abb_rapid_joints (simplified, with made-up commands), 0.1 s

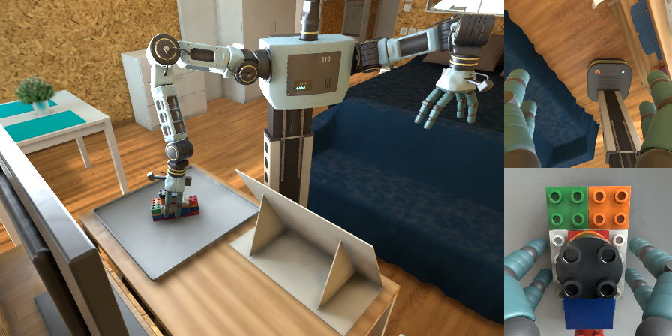R joints -13 111 -52 113 -121 31 43, 226 -551 39, -1 -26 -97, -100 1 0, 79, tips 19 -48 131, 19 48 131, -19 47 131, -19 -47 131. L joints 119 42 -103 86 -70 98 -47, 508 214 393, 0 0 -100, 0 -100 0, 112, tips 19 66 131, 19 -66 131, -19 -66 131, -19 66 131. Torso joints 773. Base. Camera 1164 -471 733, -83 19 -52, 23 97 -2
T_ROB_R: MoveAbsJ [-12.9,111.1,-51.6,113.4,-121.2,30.8,42.9], v10, fine, tool0;
T_ROB_R: g_MoveTo 79.3;
T_ROB_R: Set_thumb [18.6,-47.7,131.3];
T_ROB_R: Set_index [18.6,47.7,131.0];
T_ROB_R: Set_middle [-18.6,47.5,131.3];
T_ROB_R: Set_ring [-18.6,-47.5,131.0];
T_ROB_L: MoveAbsJ [118.6,42.0,-103.0,85.7,-69.5,98.1,-47.3], v10, fine, tool0;
T_ROB_L: g_MoveTo 111.7;
T_ROB_L: Set_thumb [18.6,66.1,131.0];
T_ROB_L: Set_index [18.6,-66.1,131.0];
T_ROB_L: Set_middle [-18.6,-66.1,131.0];
T_ROB_L: Set_ring [-18.6,66.1,131.0];
Set_torso [772.7];
Set_base [0.0,0.0,0.0];

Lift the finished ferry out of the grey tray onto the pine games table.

T_ROB_R: MoveAbsJ [-12.8,110.9,-51.8,113.3,-121.7,30.7,43.3], v20, fine, tool0;
T_ROB_R: g_MoveTo 78.9;
T_ROB_R: Set_thumb [18.6,-47.0,130.7];
T_ROB_R: Set_index [18.6,47.4,131.5];
T_ROB_R: Set_middle [-18.6,47.4,131.3];
T_ROB_R: Set_ring [-18.6,-47.7,131.4];
